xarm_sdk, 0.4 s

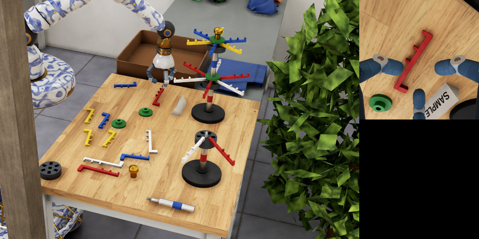R 526 302 55, 0 -2 -100, 100 2 0, 45, tips 0 -31 132, 27 15 132, -26 15 133. Base. Camera 1035 -1544 1132, -18 82 -55, 96 27 7
arm.set_servo_cartesian([526.3, 301.8, 55.1, -179.8, 1.2, 90.9])
arm.set_gripper_position(270)
arm.move_thumb(0.0, -30.8, 132.5)
arm.move_index(26.6, 15.3, 132.5)
arm.move_middle(-26.2, 15.2, 132.5)
base.move(0.0, 0.0, 0.0)

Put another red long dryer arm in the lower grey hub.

arm.set_servo_cartesian([526.7, 300.1, 46.0, -180.0, 0.6, 90.5])
arm.move_thumb(0.0, -30.8, 132.4)
arm.move_index(25.7, 14.8, 132.5)
arm.move_middle(-25.3, 14.7, 132.5)
